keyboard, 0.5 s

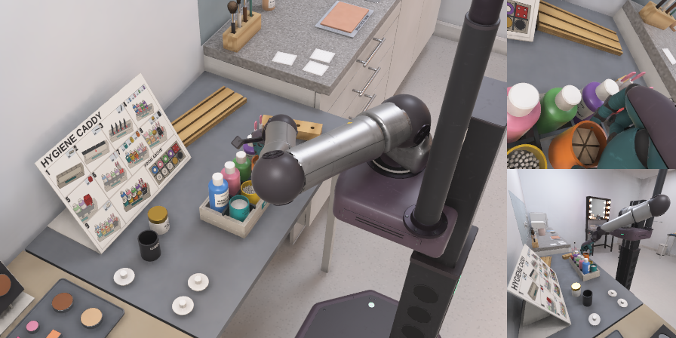R 15 1226 1247, 0 100 0, -28 0 96, 31, tips 15 15 124, 15 77 125, 7 45 63, -10 43 56, -22 42 51. Base. Camera 1357, 0 71 71, 100 0 0

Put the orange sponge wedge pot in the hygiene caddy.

> a1 f12 s1 x15
